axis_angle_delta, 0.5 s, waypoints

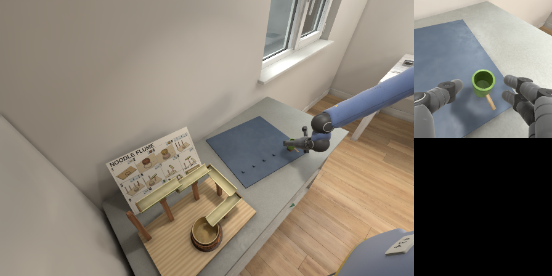R 587 -559 875, 55 -45 -70, -63 -78 1, 71, tips 0 -47 177, 15 46 178, -15 46 178. Base. Camera 279 275 1678, 59 -41 -69, -62 -78 -7

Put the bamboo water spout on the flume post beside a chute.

position: 1.3 -1.0 -2.6; rotation: 0.64 -0.50 0.59 0.4; gripper: 5.3; thumb: 0.0 1.0 0.0; index: 0.0 -0.9 0.0; middle: 0.0 -0.9 0.0
base: 0.0 0.0 0.0
